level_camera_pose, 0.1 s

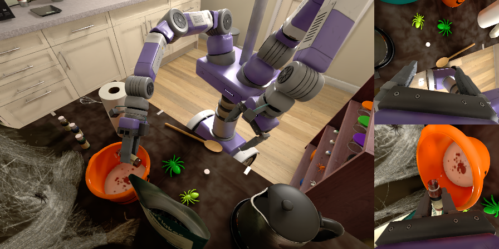R -176 483 281, -15 64 -75, 20 77 61, 27. L 165 431 344, -37 93 9, -37 -24 90, 94. Camera 646, 1 75 66, 100 -1 0
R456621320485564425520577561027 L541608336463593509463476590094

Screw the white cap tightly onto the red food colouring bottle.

R456620320486563424517577561017 L538612335472596508463481591094
